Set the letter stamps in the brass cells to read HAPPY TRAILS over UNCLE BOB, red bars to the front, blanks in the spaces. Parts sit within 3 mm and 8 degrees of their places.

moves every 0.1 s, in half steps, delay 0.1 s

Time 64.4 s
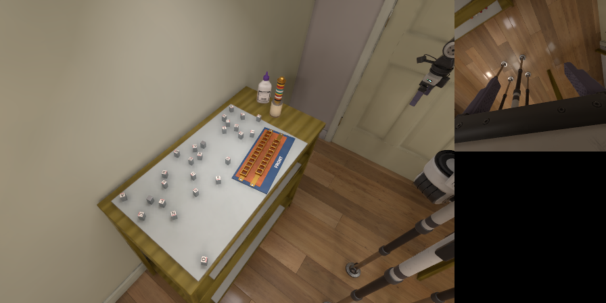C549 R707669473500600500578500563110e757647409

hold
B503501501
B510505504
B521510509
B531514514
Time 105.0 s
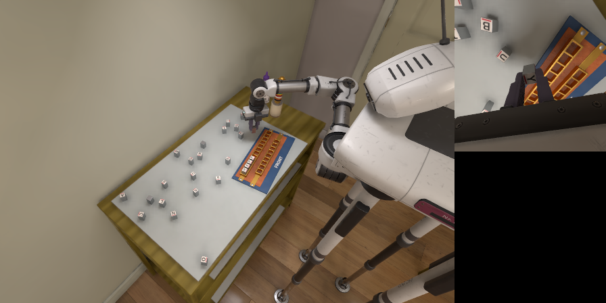C549 R534717473500600500594500535019e624661476

R501500460500414500500
R501500460499414499500
R500500462500414500500e489520506
R501500460500414500500e490514505
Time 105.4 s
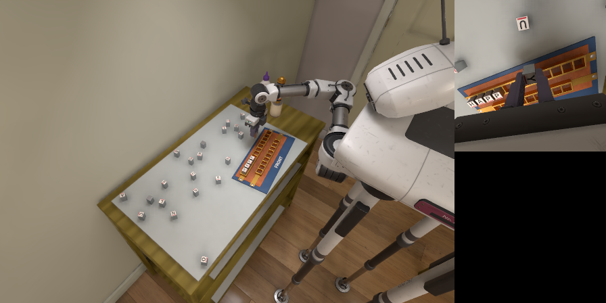C549 R534717463500600500547500588019e622667478

R501500460500414500500e487514505
R501500460500414500500e489518506
R503500462500414500500e489520506
R500500462500414500500e483518506
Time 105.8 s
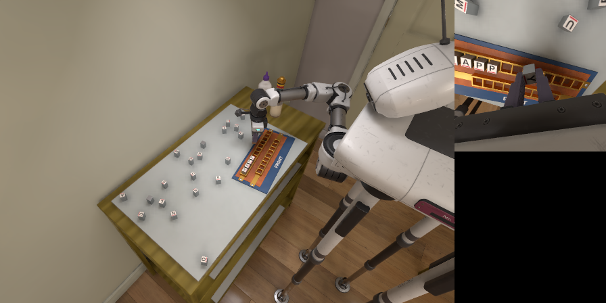C549 R534717455500600500484500599019e620670479

R500502462500414500500e480522507
R501504463500416500500e482518505
R501510466500426500500
R502514472500440500500
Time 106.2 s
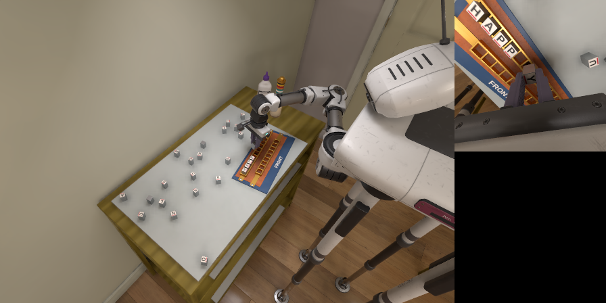C549 R534718447500600500428500570019e616675480

R501516482500460500500
R499514489500476500500
R500508494500488500500
hold
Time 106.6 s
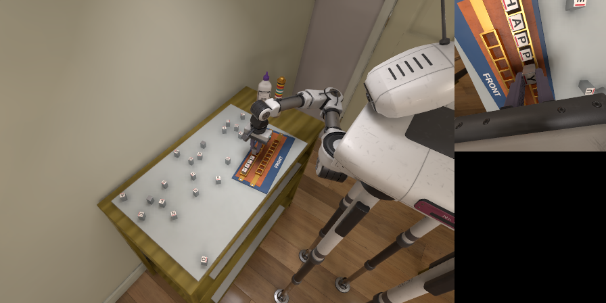C549 R534721443500600500412500548019e614678481

hold
R501510501
R501520501
R499522501
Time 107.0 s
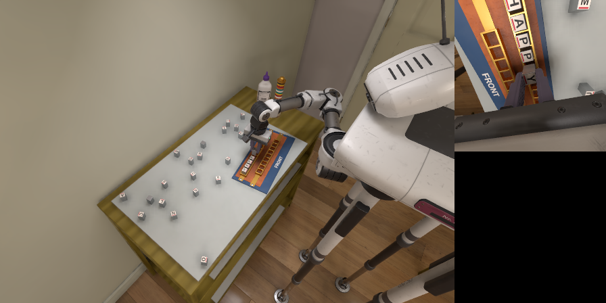C549 R535723443500600500412500547019e615679481

R500520500
R500518500
R500518500
R500516500
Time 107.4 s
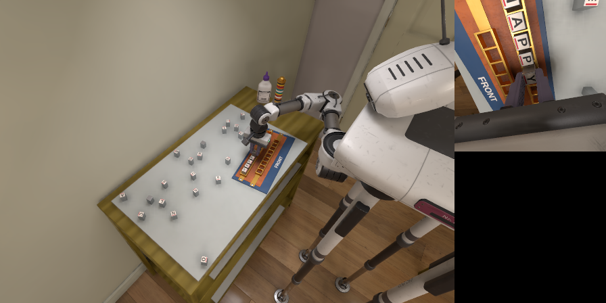C549 R534727443500600500412500547019e615682481

R500514500
R500510500
R500508500500500500514
hold
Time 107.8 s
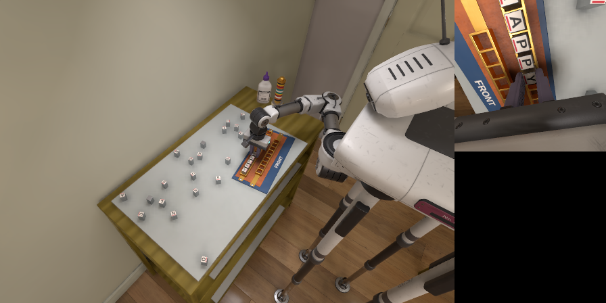C549 R534730443500600500412500548019e615683481

R500502500
Re501492499
hold
hold
